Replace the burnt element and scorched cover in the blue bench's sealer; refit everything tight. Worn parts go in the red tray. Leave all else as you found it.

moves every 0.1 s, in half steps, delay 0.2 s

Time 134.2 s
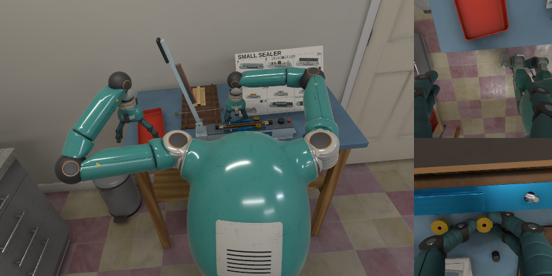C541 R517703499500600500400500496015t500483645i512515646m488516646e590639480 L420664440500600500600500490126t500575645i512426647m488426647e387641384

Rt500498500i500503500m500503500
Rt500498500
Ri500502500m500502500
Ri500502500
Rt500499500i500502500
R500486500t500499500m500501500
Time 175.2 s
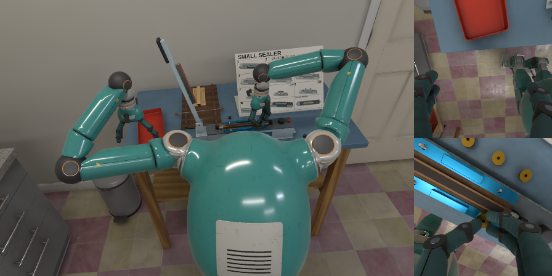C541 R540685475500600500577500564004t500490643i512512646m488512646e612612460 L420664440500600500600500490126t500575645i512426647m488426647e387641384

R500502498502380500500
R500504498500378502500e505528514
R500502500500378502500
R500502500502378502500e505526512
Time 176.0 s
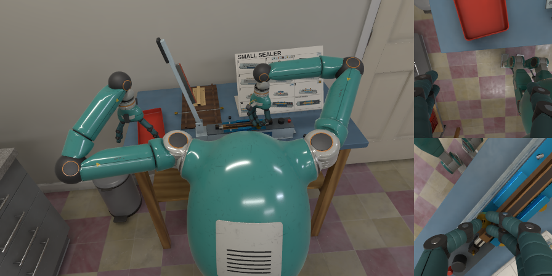C541 R540684475500600500421500562004t500490643i512512646m488512646e615623466 L420664440500600500600500490126t500575645i512426647m488426647e387641384

R500502500502380500500t500507496
R500502500502380500500
R500502500500380502500e501526510
R500502502500380502500t500510496i500490496m500490496
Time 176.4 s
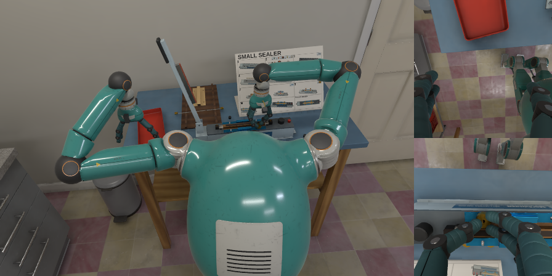C541 R540684475500600501403500477004t500490643i512512646m488511646e615628468 L420664440500600500600500490126t500575645i512426647m488426647e387641384

R500502500502382500500
R500502500502380500500e495524510
R498504502500380500500
R498504502500380502500e499524508
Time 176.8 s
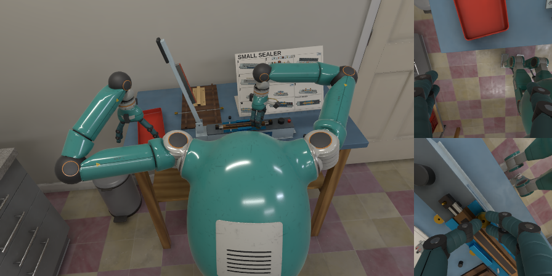C541 R540684475500600501456501410004t500490643i512511646m488511646e614634470 L420664440500600500600500490126t500575645i512426647m488426647e387641384

R498504500500380502500
R498504500500380502500
R498504500500380500500e495526510
R498504500502388502500
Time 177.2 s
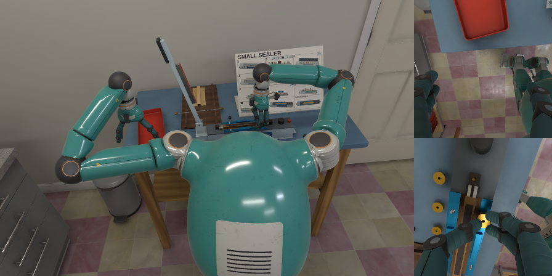C541 R539684475500600500542500409004t500490643i512512646m488511646e614639472 L420664440500600500600500491126t500575645i512426647m488426647e387642384

R498504500500430502500t500508496i500491496m500491496
R498504500500474500500
hold
Rt500509496
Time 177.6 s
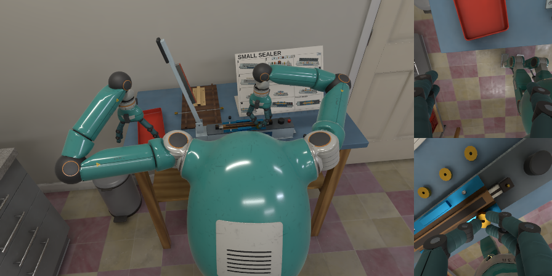C541 R539684475500600500587500451004t500490643i512512646m488511646e612644474 L420664440500600500600500490126t500575645i512426647m488426647e387641384

Ri500490496
R498500500t500505498i500494498m500494497
R496496500500510500500t500497500i500502499m500502499
R498496500500550500500t500491502i500507500m500507500e504484498
R498496500500594500500t500490503i500507501m500508501
R500498500498616500500t500493502i500506501m500506501e505472490
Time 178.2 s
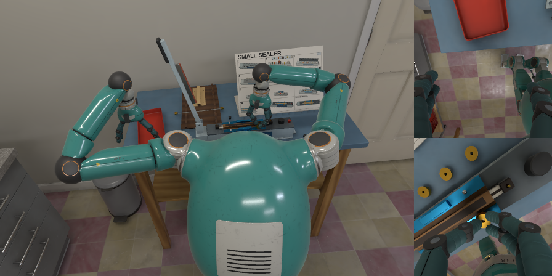C541 R539684475500600500588500453004t500490643i512512646m488511646e612644474 L420664440500600500600500490126t500575645i512426647m488426647e387641384

R502500502498620500500i500503501
R502500502500618498500i500501500
R502500500500618498500t500501500e503472490
R500500500498620500500t500504499i500497499m500497499
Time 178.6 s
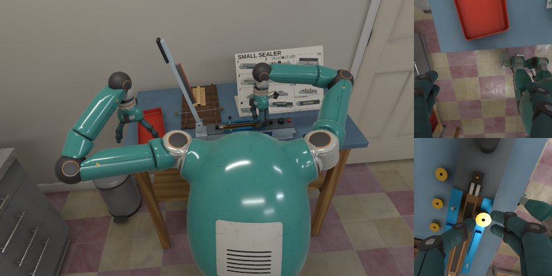C541 R539684475500600500528500404021t500480646i512519647m488519647e613638472 L420664440500600500600500491126t500575645i512426647m488426647e387641384

R502498500498620500500t500502500i500497500m500497500
R502500500498620498500t500503499i500497500m500497500e503476490
R502500498500620498500t500500501i500499500m500499500
R500500498500620500500t500499500e503474488
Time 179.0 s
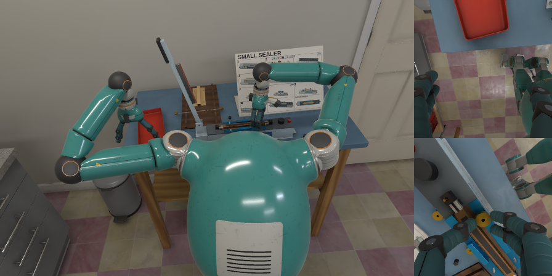C541 R540684475500600500443500418017t500483645i512517646m488517646e614633470 L420664440500600500600500491126t500575645i512426647m488426647e387641384

R500500498498620500500t500499500
R500500500498620500500e501474488
R500500500498618498500
R500498498498618498500e501470486
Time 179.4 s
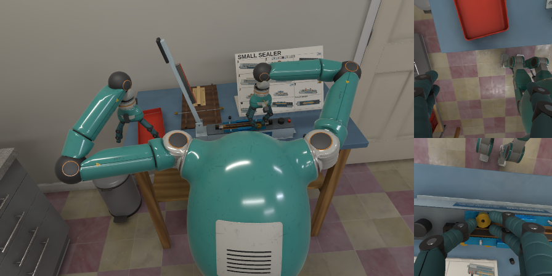C541 R540684475500600500400500493016t500482645i512516646m488516646e615628468 L420664440500600500600500490126t500575645i512426647m488426647e387641384

R500500498498620500500
R500500500500620500500
R500500500498618498500e495474488
R498498500498618498500
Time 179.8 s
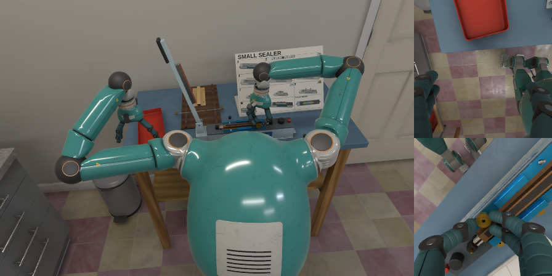C541 R540684475500600500432500573016t500482645i512516646m488516646e615622465 L420664440500600500600500490126t500575645i512426647m488426647e387641384

R498500500500620500500
R500500500500620500500e495474484
R500500500498620500500
R498500500498618500500
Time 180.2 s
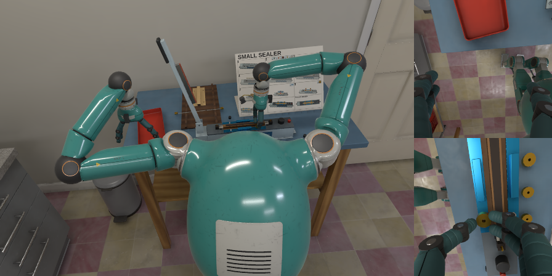C541 R540684475500600500513500599016t500482645i512516646m488516646e614617463 L420664440500600500600500490126t500575645i512426647m488426647e387641384

R498500500498610500500e489474487
R500502500498570500500t500503499i500498499m500498499
R500506500500526500500t500503500i500497500m500497500
Rt500501500i500499500m500499500
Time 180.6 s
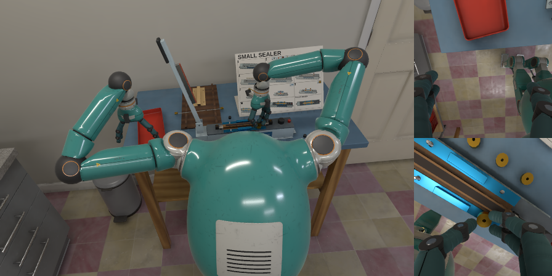C541 R540684475500600500584500554016t500482645i512516646m488516646e612611459 L420664440500600500600500491126t500575645i512426647m488426647e387641384

Rt500504498i500497499m500497499
Rt500504498
R500502500500492500500t500504499
R500502500500450500500i500498500m500497500
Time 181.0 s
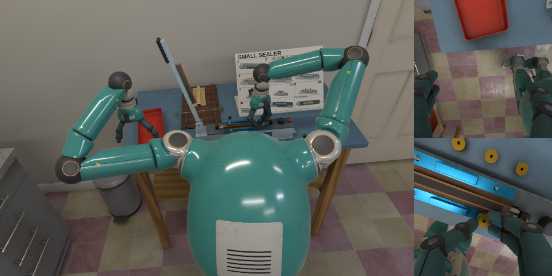C541 R540684475500600500590500544012t500485645i512514646m488514646e612610459 L420664440500600500600500490126t500575645i512426647m488426647e387641384

R500500500502406500500t500502500i500497500e505520512
R500502500502384500500t500503499i500496499m500496499
R500502500502380500500t500503499e507526514
R500502500500380502500t500504498i500495498m500495498
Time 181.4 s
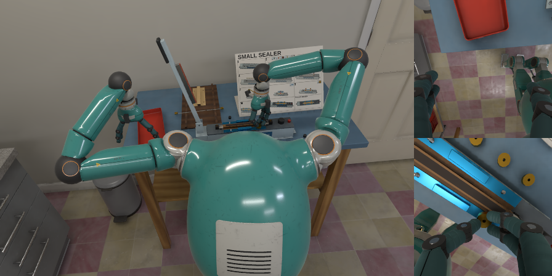C541 R540684475500600500569500572007t500489644i512513646m488513646e613613460 L420664440500600500600500490126t500575645i512426647m488426647e387641384

R498502500500380502500e505526514
R498502500502378502500t500504498i500494498
R498502500502378502500m500495498
R498502500502378500500e501526514
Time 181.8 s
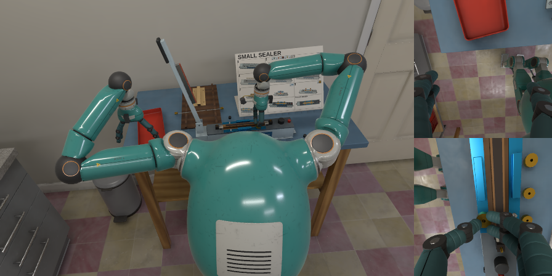C541 R540684475500600500488500599006t500490643i512513646m488513646e614618463 L420664440500600500600500491126t500575645i512426647m488426647e387642384

R498502500502380500500
R498502500500380502500i500495498e503522510
R500502500500380502500
R498502498502378502500
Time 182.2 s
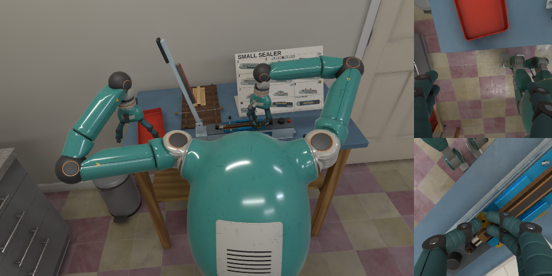C541 R540684475500600501415500553006t500489643i512512646m488512646e615624466 L420664440500600500600500490126t500575645i512426647m488426647e387641384

R498504498502378500500e497524512
R498504500500380500500
R500504500500380500500
R500504500500380502500e499526510
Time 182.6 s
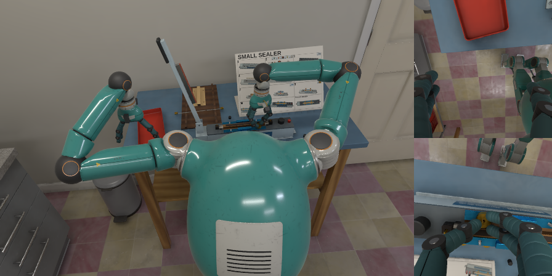C541 R540684475500600500406500467006t500489643i512512646m488512646e615629468 L420664440500600500600500491126t500575645i512426647m488426647e387641384

R500504500500380502500
R498504500502380502500
R498504500502380500500e495524510
R498504500500380500500
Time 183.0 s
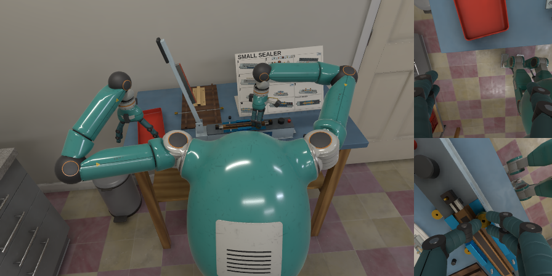C541 R539684475500600500466500406006t500489643i512512646m488512646e614635471 L420664440500600500600500490126t500575645i512426647m488426647e387641384

R498504500500382500500
R498504500500380502500e495524508
R498504500500388502500
R498504500500428502500
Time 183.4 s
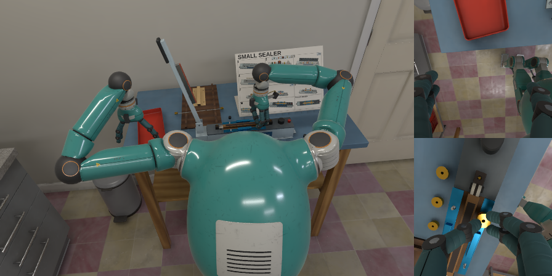C541 R539684475500600500552500414006t500489643i512512645m488512646e613640473 L420664440500600500600500491126t500575645i512426647m488426647e387641384

hold
hold
hold
R498500500t500503499i500496498m500496498
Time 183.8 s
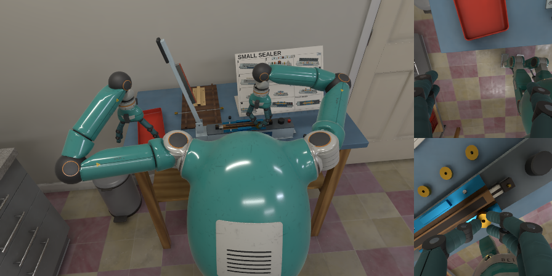C541 R539684475500600500588500453006t500489643i512513645m488512646e612643474 L420664440500600500600500490126t500575645i512426647m488426647e387641384

R498496500500508500500t500498501i500500499m500500499
R498496502500550500500t500493502i500505501m500505501
R500496502500594500500t500490502i500506501m500507501e505472490
R502498500500616498500i500506501
R502498500500620498500t500496501i500503501
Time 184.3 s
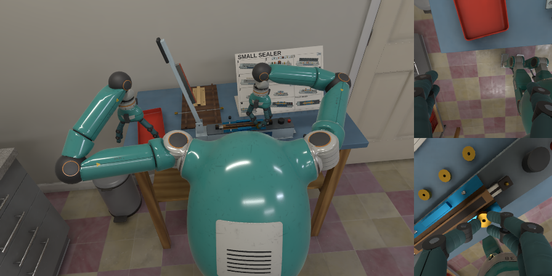C541 R539684475500600500580500441009t500487644i512514645m488513645e612642474 L420664440500600500600500490126t500575645i512426647m488426647e387641384

R500500500500620500500
R502500500498620500500t500502500i500498500m500498500e505476490
R502500500498618498500t500503499
R502500500498618498500t500502500e505470488
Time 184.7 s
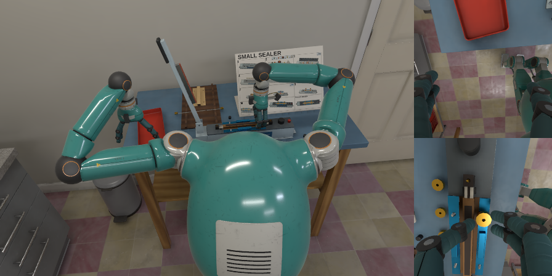C541 R539683475500600500517500401022t500480645i512519647m488519646e614637472 L420664440500600500600500491126t500575645i512426647m488426647e387642384

R502500500498620500500t500503499i500497499m500498499
R500498500500620500500t500500501i500499500m500499500
R500500498498620498500t500502499i500498499m500498499
R500500498498620498500t500506498i500495499m500495499e501472488
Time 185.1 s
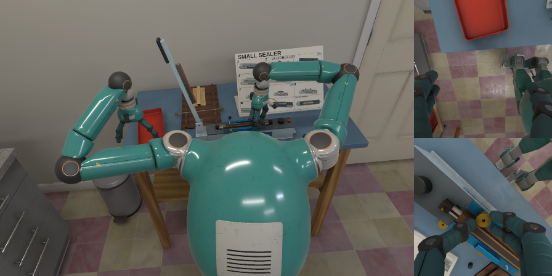C541 R540683475500600500426500432017t500483645i512517646m488517646e615631469 L420664440500600500600500490126t500575645i512426647m488426647e387641384

R500500500500618500500t500499501i500501501m500501501
R500500498500618500500i500502501m500502501
R500500498498620500500e499476488
R500500500498618500500
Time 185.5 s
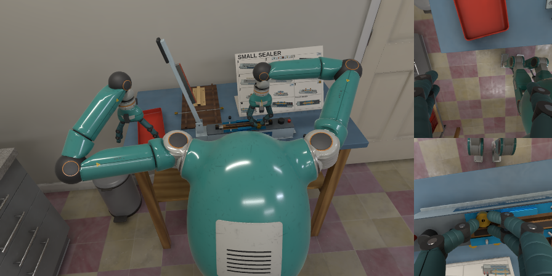C541 R540683475500600500401500515011t500486644i512514646m488514646e615625467 L420664440500600500600500491126t500575645i512426647m488426647e387641384

R500500500498620498500e495470486
R498500498498620498500
R498498500498618500500
R500500500498620500500e497476486
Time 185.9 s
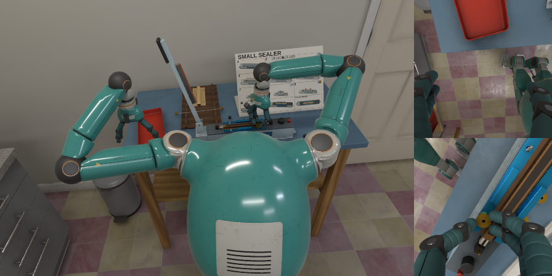C541 R540684475500600500449500586017t500482646i512517647m488517646e614620464 L420664440500600500600500491126t500575645i512426647m488426647e387641384

R500500500500620500500
R498500500500620498500
R498500500498620500500e491472485
R500500502498610500500t500502499
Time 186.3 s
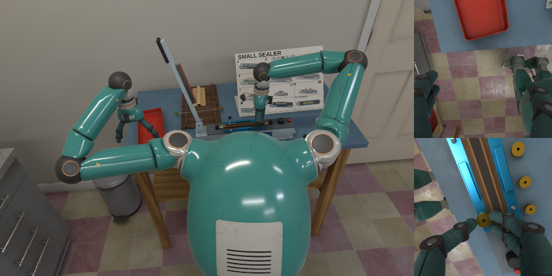C541 R540684475500600500535500594017t500482646i512517647m488517646e613614461 L420664440500600500600500490126t500575645i512426647m488426647e387641384

R500502500498568500500t500505498i500497499m500497499
R500506500500526500500t500504500i500497500m500497500
R500506500t500501500i500499500m500499500
Rt500504499i500497499m500497499
